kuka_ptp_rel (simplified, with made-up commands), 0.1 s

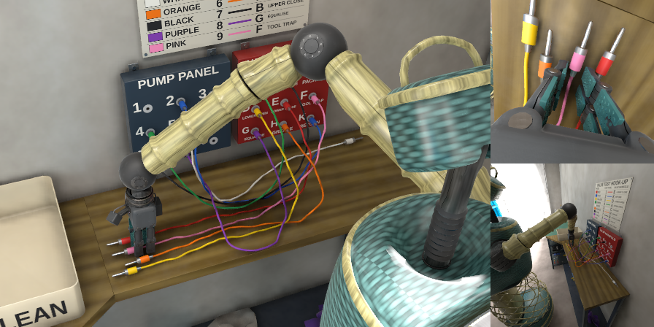R joints 115 -7 47 86 -52 -48 -12, 705 234 820, 1 5 -100, 99 -15 0, 24. Torso joints 589. Base. Camera -369 601 2007, 65 -40 -64, -52 -86 1

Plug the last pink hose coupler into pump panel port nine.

PTP_REL {A1 -0.14, A2 -0.33, A3 0.10, A4 -0.53, A5 0.19, A6 -0.20, A7 -0.10}
GRIP(23.6)
